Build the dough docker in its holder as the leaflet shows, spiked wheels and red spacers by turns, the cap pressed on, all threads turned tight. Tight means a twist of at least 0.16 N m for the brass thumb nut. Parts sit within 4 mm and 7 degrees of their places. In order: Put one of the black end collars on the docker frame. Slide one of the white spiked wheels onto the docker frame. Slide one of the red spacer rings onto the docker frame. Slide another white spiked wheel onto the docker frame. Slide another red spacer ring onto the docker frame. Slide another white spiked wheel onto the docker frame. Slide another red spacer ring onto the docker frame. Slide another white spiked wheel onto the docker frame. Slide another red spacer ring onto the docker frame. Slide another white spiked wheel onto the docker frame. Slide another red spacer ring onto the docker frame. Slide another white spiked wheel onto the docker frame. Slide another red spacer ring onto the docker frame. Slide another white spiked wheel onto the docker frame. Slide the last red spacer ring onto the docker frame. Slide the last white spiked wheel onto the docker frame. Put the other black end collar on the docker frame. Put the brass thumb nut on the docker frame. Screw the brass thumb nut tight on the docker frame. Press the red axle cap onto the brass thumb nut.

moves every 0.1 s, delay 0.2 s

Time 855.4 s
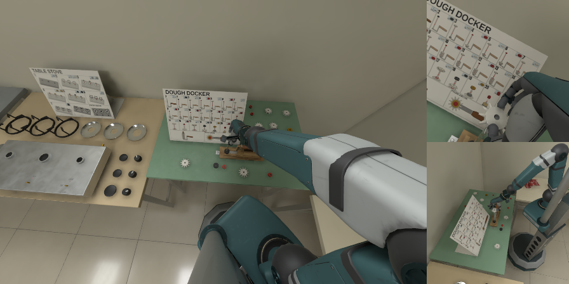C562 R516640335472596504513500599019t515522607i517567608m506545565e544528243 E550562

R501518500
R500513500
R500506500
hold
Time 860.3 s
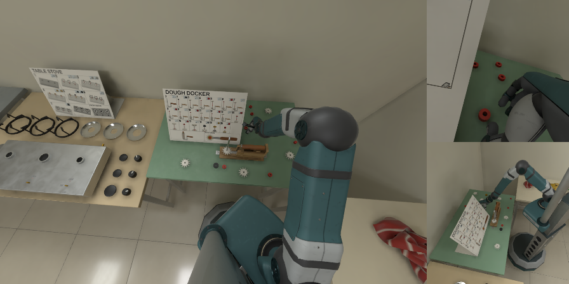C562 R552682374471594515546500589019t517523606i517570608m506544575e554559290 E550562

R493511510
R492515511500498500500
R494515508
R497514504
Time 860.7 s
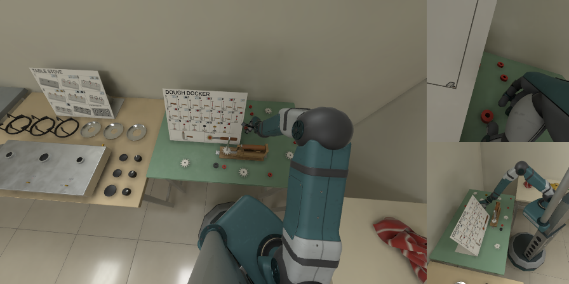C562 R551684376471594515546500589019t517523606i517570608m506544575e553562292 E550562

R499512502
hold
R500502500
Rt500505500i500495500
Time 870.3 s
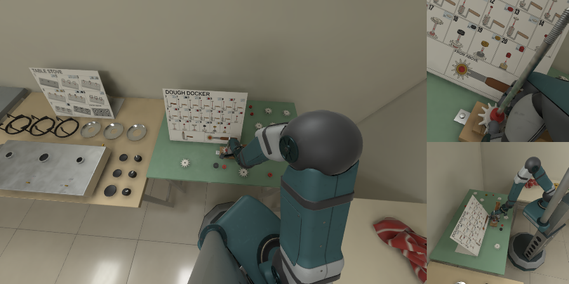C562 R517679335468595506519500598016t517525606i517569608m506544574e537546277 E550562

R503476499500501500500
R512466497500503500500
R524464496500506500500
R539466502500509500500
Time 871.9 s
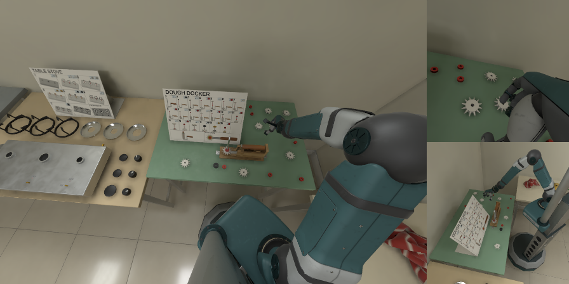C562 R576663363475595518559501580037t515511612i515582614m506544574e561544274 E550562

R544536524501505499500
R534530519501504499500
R524522513501503499500
R513512506
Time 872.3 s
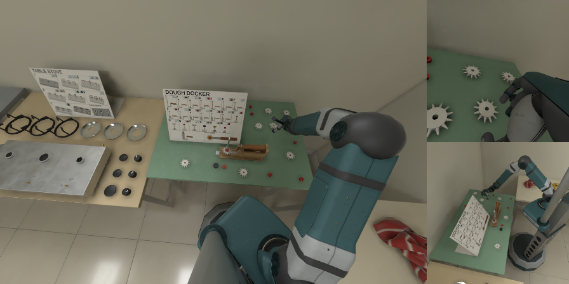C562 R595678375477595519566501575037t515511612i515582614m506544574e572561288 E550562

hold
hold
R500500499500500500500
R500501501
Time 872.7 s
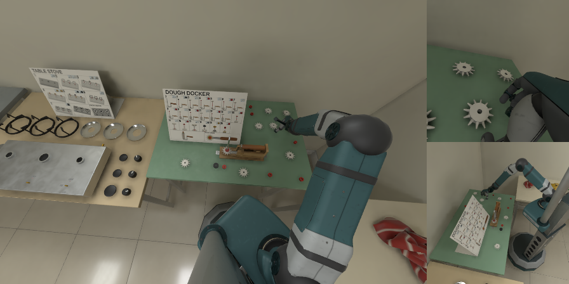C562 R598681376478595520567500574037t515511612i515582614m506544574e574564290 E550562

R496503507500499500500
R492507513500498500500
R491511515500498500500
R492513513500498500500
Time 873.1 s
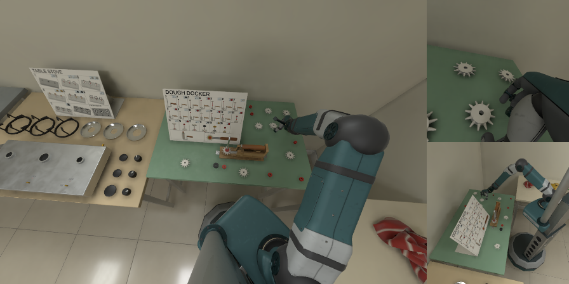C562 R597683379478595520566500575037t515511612i515582614m506544574e573566291 E550562

R495513508
R498511504
R500507501
hold
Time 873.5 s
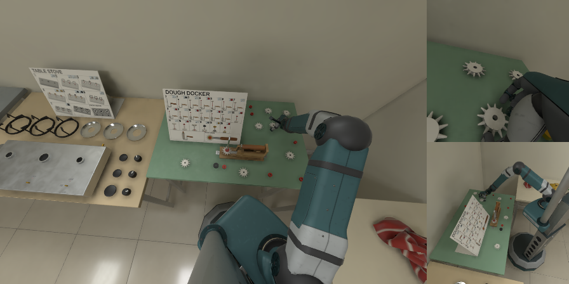C562 R595687383477595519564500576037t515511612i515582614m506544574e573570294 E550562

R500502499t501505495i501495494
hold
Rt501505496i501496496
Rt500504498i500497499
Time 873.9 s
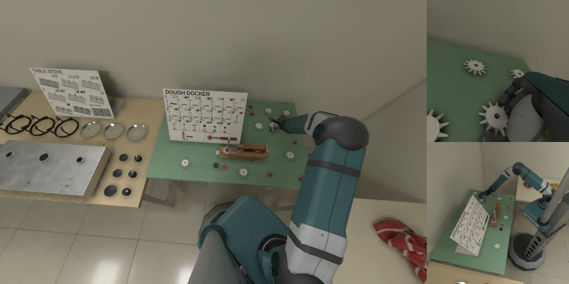C562 R595689383477595519565500576031t516515608i516578609m506544574e573572295 E550562

Rt501505499i501495500
Rt501505500i501495500
Rt501504500i501495500
Ri500495500
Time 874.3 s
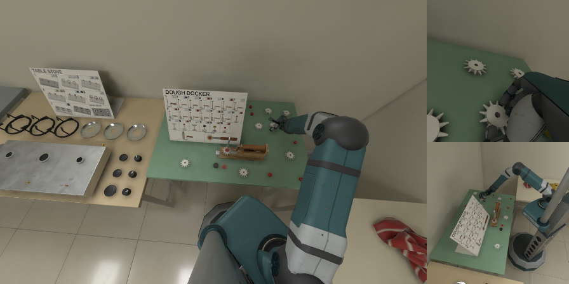C562 R595689383477595519565500576023t517520607i517573608m506544574e573572295 E550562

Ri500495500
Rt499498500i500495500
R500500500t499497500i500495500
Ri501495500
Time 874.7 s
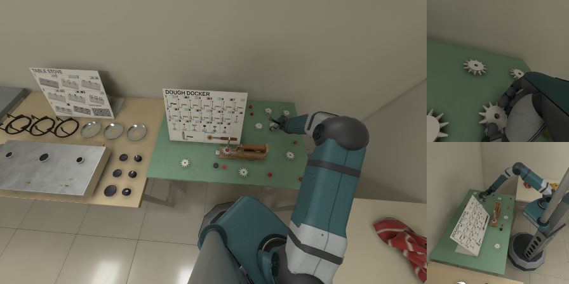C562 R595688383477595519565500576019t517522607i517568608m506544574e573572295 E550562

Rt500501500i500499500
Rt500505499i500498499m500500499
Rt500506498i500498498m500500497
Ri501496498
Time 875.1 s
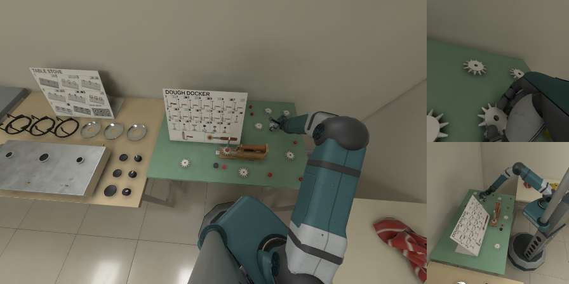C562 R595688383477595519565500576019t516521607i517566608m506544574e573572295 E550562

Ri501494497m500500497
Ri501493497m500500497
Rt500503499m500500497
R500499500t500502499i501495498m500500497
R498488499i501494498m500500497
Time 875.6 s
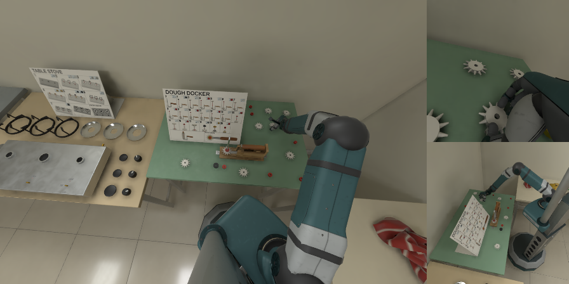C562 R595688383477595519565500576018t517522607i517568608m506544569e573572295 E550562

R494476496500499500500m500500497
R481468484500498500500
R467468471500496500500
R457468464500494500500
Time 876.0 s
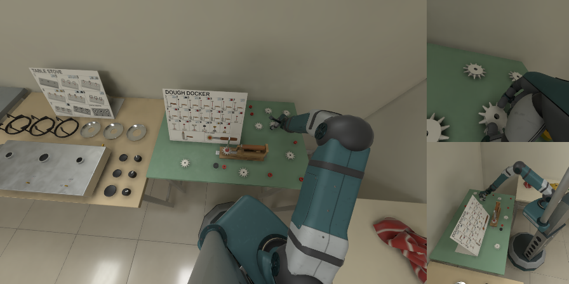C562 R593682381477595519564500577018t517522607i517567608m506544565e571564291 E550562

R454469462499493500500t499503498m500501499
R452469462499493500500t499504498i501493497
R452469461499492500500i501492497m500501498
R451469461500492500500t499505497
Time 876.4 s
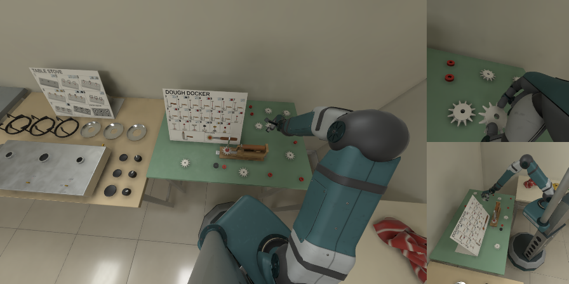C562 R576669367476595518558499582018t517523607i517567608m506544564e562548279 E550562

R451469461499491501500t500506497i502491496
R451469462499491501500
R451469462499490501500
R450469462499489500500t499506497
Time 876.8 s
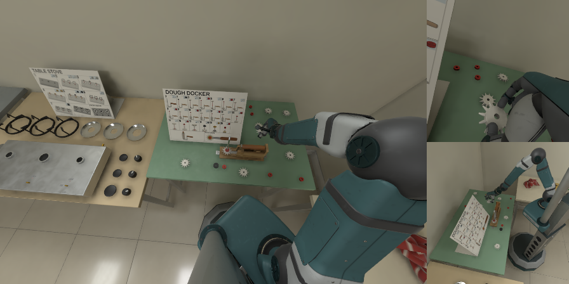C562 R558656351474595515548499588019t517523607i517568608m506545563e553535262 E550562

R450469462499488500500
R450469462499488501500
R452471463499488501500
R461477470499490501500
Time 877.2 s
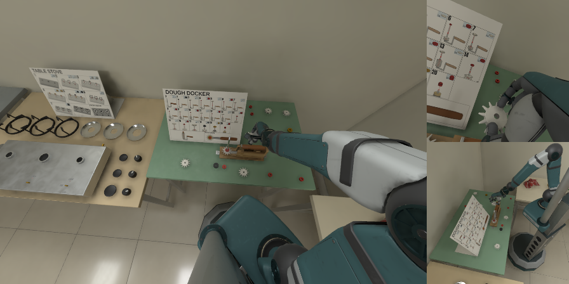C562 R539644335472596511534499594018t517523607i518568608m506545563e548527241 E550562

R472484479499492500500
R483491490
hold
Rt499503498i500493498
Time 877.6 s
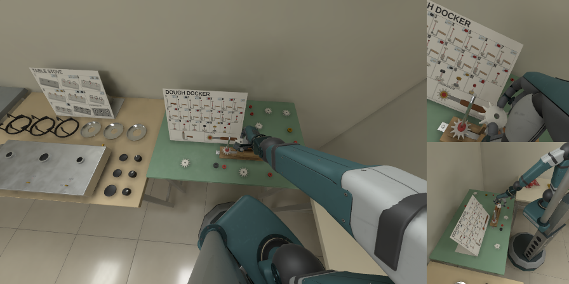C562 R526635324471596507522500598018t517523607i518568608m506545563e548526228 E550562

R498500500500500501500t499501498i500495498
Rm500500501
Ri501494497
R498500501500499500500i501494498m500499502
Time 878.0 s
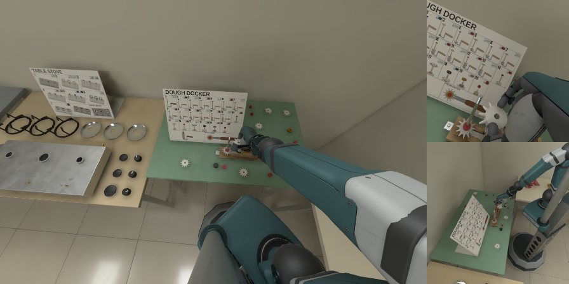C562 R525635324471595506522500598019t517523607i517568609m506545563e548526228 E550562

R493500510500498500500
R487500520500497500500
R482501526500497500500
R482503526500497500500
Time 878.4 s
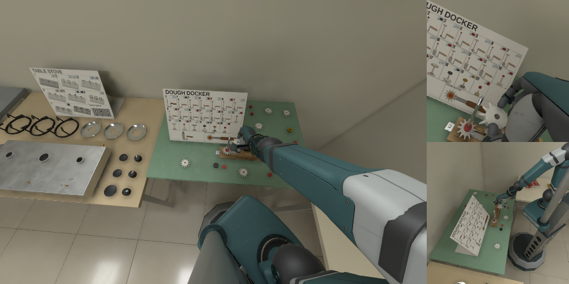C562 R523635326471595506520500598019t516522607i517567608m506544565e547526232 E550562

R488506517
R495509507t500503499
R498510501t500502499
R499510499501500500500
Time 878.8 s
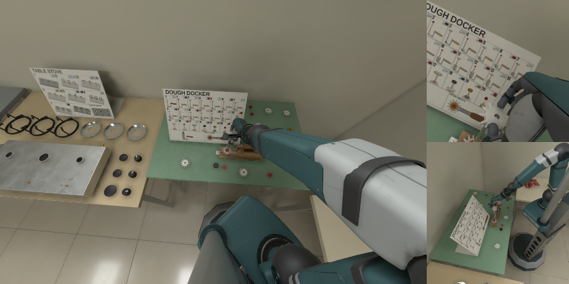C562 R517636334471595504516501599019t516522607i517567609m506544565e545527240 E550562

R500514499
R500517500
R500516500
R500512500
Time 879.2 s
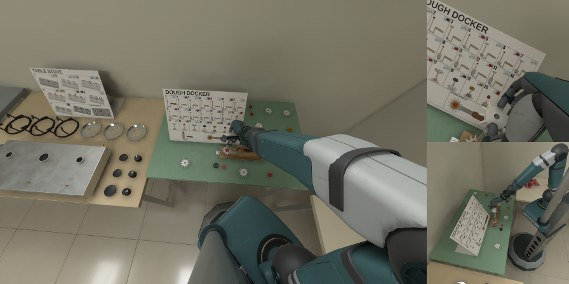C562 R517642335470595505516500599018t517522607i517567609m506544565e544529245 E550562

hold
R501502500
hold
hold
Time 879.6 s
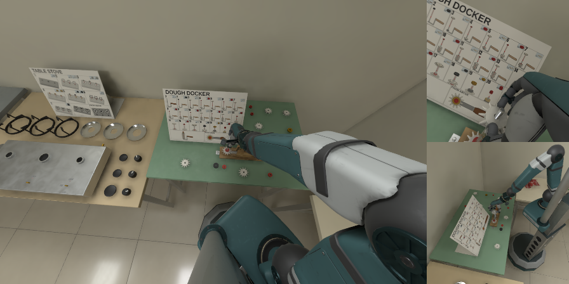C562 R517646335470595505516500599018t517522607i517567609m506544565e543530248 E550562

R500511500
R500524500
R500539500
R500546500
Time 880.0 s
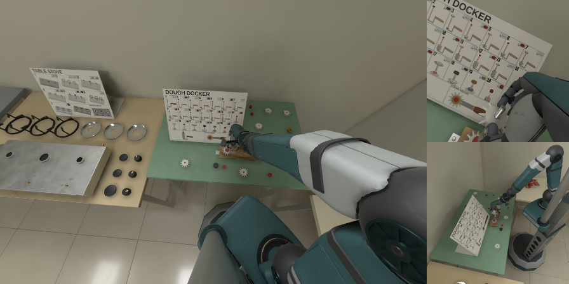C562 R517649335470595505516500599018t517522607i517567609m506544565e543530250 E550562

R500548499t499502498i501494497
R500544499t499503498
R500532499t499504498i501493496m500501499
R501520500t499502499i501495498
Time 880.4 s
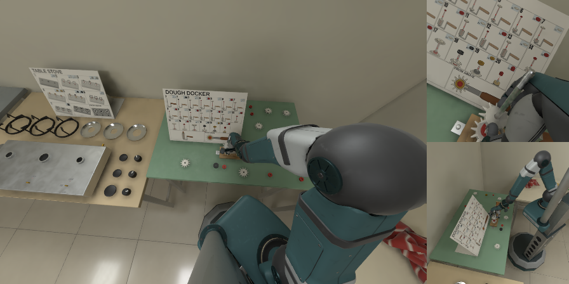C562 R517668335470595505516500599018t517522607i517567608m506544565e540537265 E550562

R501509500t500500499i501498500m500500499
Rt500499500i500501500m500499501
Rt500496500i500503500
Rt498494501i499506500
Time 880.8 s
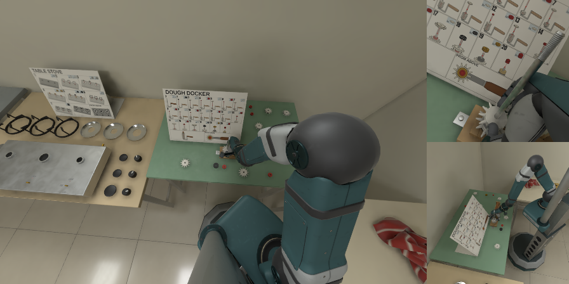C562 R517675335470595505516500599019t517522607i518567609m506545564e538543273 E550562

Rt500498500i499507500m500500503
Ri499504499m500500506
Rm500500506
Rt500501499m500500505
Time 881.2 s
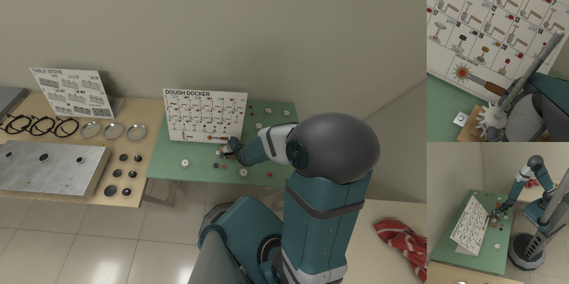C562 R517675335470595505516500599026t516518607i517574608m506544567e538543274 E550562

Rm500500503
Rm500500502
hold
Rm500500501
R500498500
R501488500
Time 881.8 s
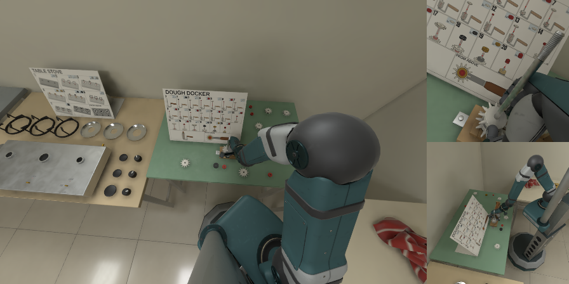C562 R517675335470595505516500599025t516519606i516575608m506544574e538543274 E550562

R503475499500501500500
R515465497500504500500
R528463498500507500500
R540471512500510500500
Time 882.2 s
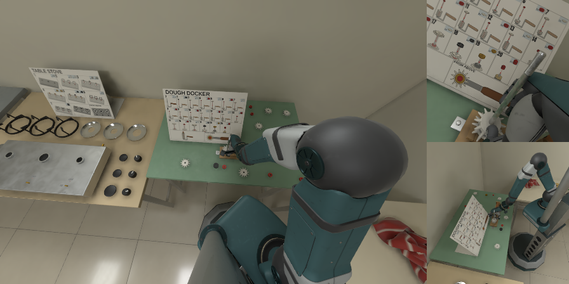C562 R519666335470595506518500598025t516519606i516575608m506544574e540538266 E550562

R546481528499512500500t501504500i501496500
R546491543499512500500t500502500i500498500
R544499551500511500500t500503500i500497500
R542508553501510500500t500501500
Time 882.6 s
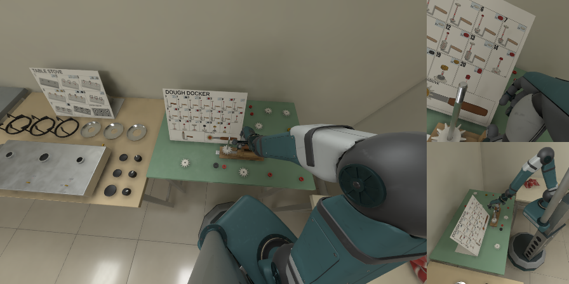C562 R536657344471595510533500594021t516522606i517572608m506544574e547535262 E550562

R541516553501509501500t500501500
R539524551501508500500t500501500i500498500
R537530550501507500500t500499500i500499500
R533533550501506500500t501500500
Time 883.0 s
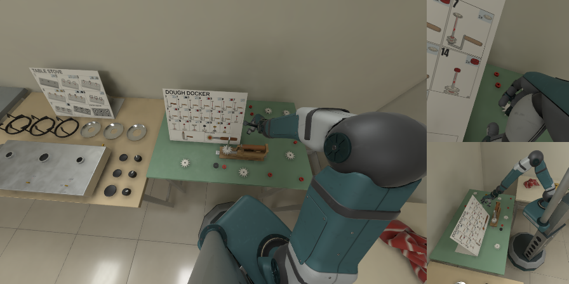C562 R551663366472595514545501589019t516523606i517570608m506544574e553545277 E550562

R529533552501505500500i500501500
R523530555
R517526555502502500500
R511520545
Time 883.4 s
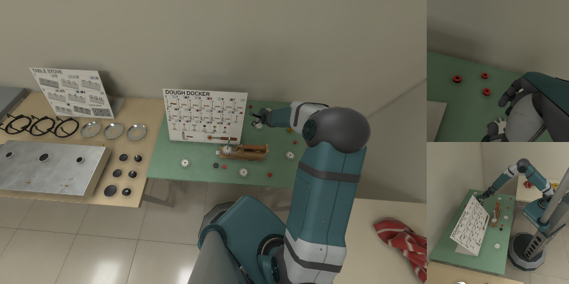C562 R562675387472595515551501586019t517523606i517571608m506544574e558563292 E550562

R507513533
R504506517
hold
hold
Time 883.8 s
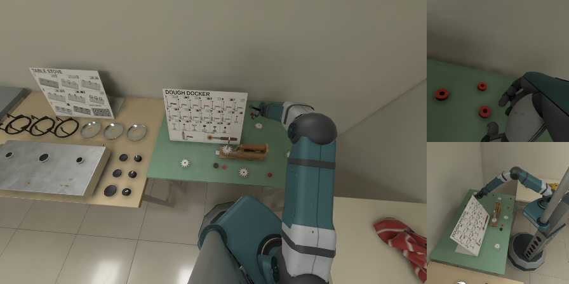C562 R565681401472595516552500586019t517523606i517571608m506544574e559576299 E550562

R500500500
R499501501500500500500
R497506506500499500500
R495511511
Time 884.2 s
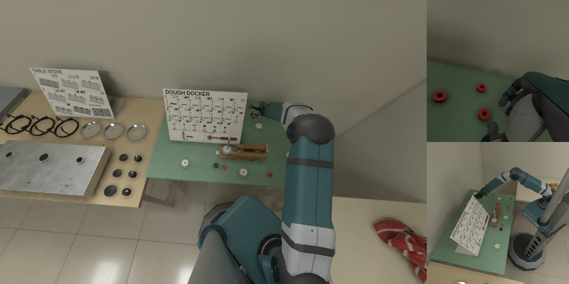C562 R565681402472595517552500586019t517523606i517571608m506544574e559576300 E550562

R494515512500499500500
R495515509500499500500
R497514505
R499512502
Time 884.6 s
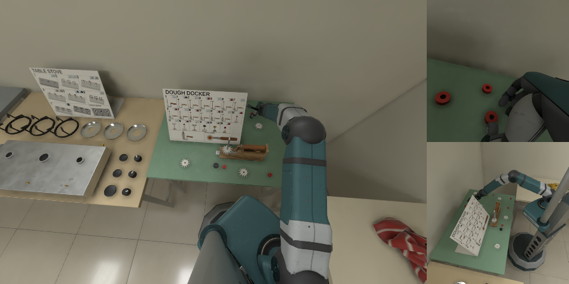C562 R563687406472595516550500586019t517523606i517571608m506544574e558583302 E550562

R499507501
hold
R500501499
Rt500505500i500495500
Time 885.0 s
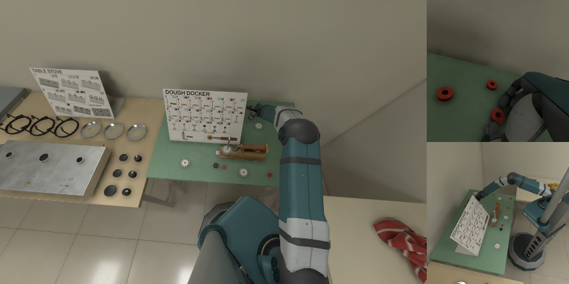C562 R563690407472595516550500587019t517523606i517571607m506544574e558586304 E550562

hold
Ri501495500
Ri501495500
Ri501495500
Rt500502500i500495500
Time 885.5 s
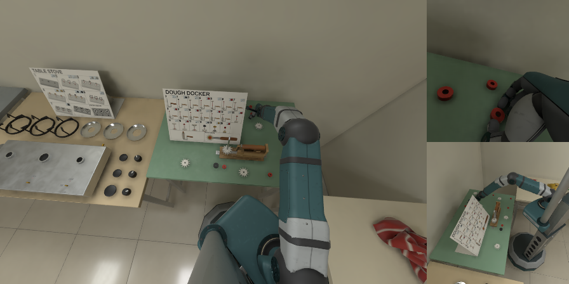C562 R563690407472595516550500587013t518527606i517566607m506544574e558586304 E550562

Ri499500500
Rt500501499i500499499
Rt500503499i501497498m500500497
Rt500504499i501495498
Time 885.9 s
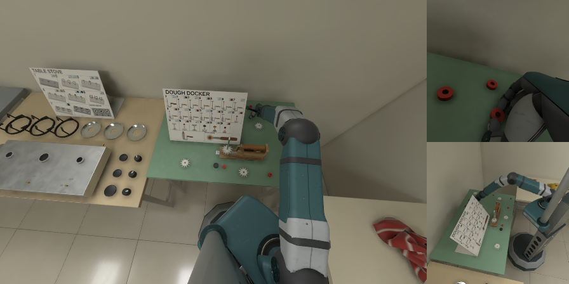C562 R563690407472595516550500587009t518529606i518562608m506544574e558586304 E550562

R500500500m500500497
Rt500504499i501493498m500500497
Rt500502499i501495498m500500497
Ri501495499m500500497
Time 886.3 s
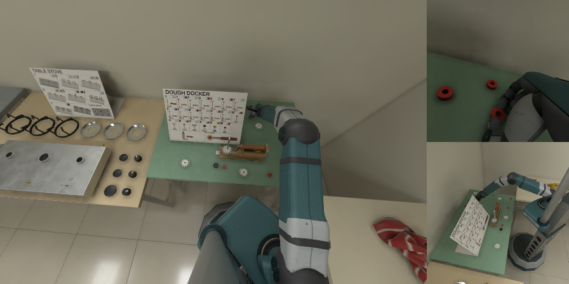C562 R563690407472595516550500587008t518530606i518562607m506544571e558586304 E550562

Rt499501499i500496499m500500497
R500499500
R502489500i500496498
R506478497500501500500
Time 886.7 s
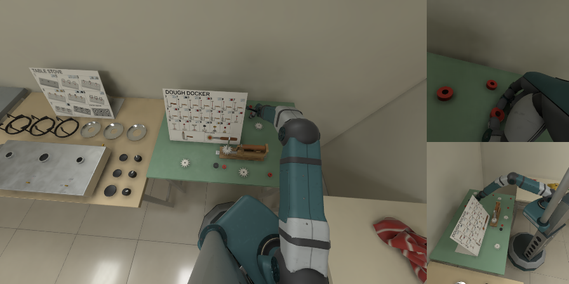C562 R563690407472595516550500587008t518530606i518562608m506544567e558585304 E550562

R516472485500503500500
R524473470500504500500
R518475454500504500500
R504476443t500502499i501495498
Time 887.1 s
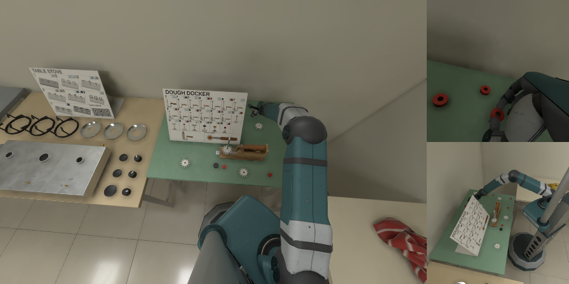C562 R567682403472595517552500585008t518530606i518562608m506544566e561574299 E550562

R491476439m500501499
R483476442499499500500t500503498m500501498
R474474446499497500500t500504498i501494497m500501498
R466472451499495500500i501493497m500500498
